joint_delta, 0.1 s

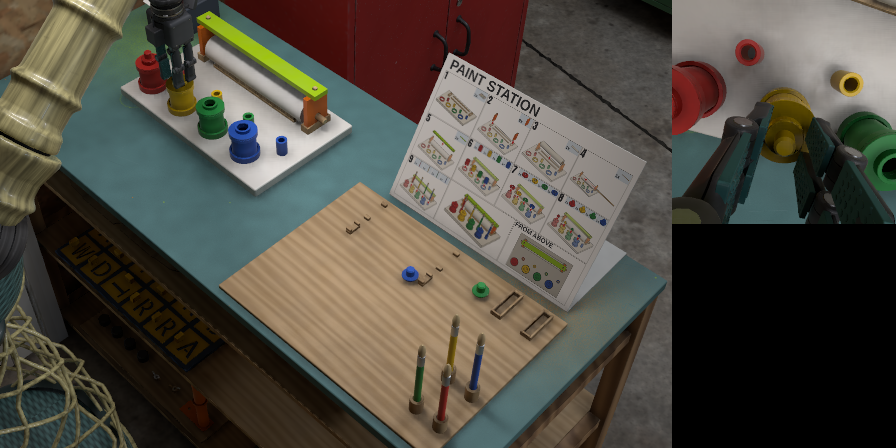R joints 129 -8 40 99 -41 -43 61, 657 175 118, 1 0 -100, 6 -100 0, 30. Torso joints 618. Base. Camera -153 -1259 1407, 44 51 -73, 76 -65 0

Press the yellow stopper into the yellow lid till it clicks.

R501500501500501499500502 B500500500
